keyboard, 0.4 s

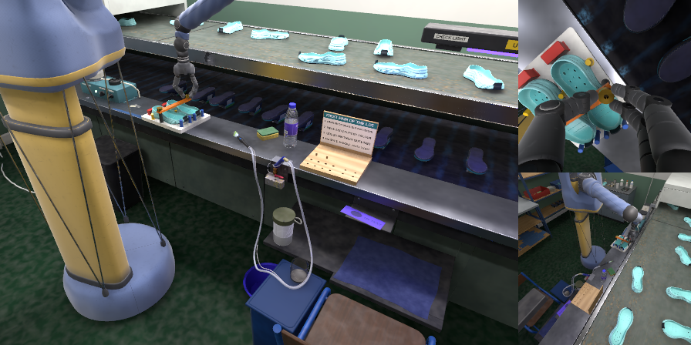R -393 698 1839, 0 100 0, 96 0 28, 19, tips 0 -22 176, 15 20 178, -15 19 178. Base. Camera 1562, 0 55 83, 100 -1 0

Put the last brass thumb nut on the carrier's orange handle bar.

> f1 w2 k1 e42 x17 thumb 0 5 -1 index 0 -2 0 middle 0 -2 0
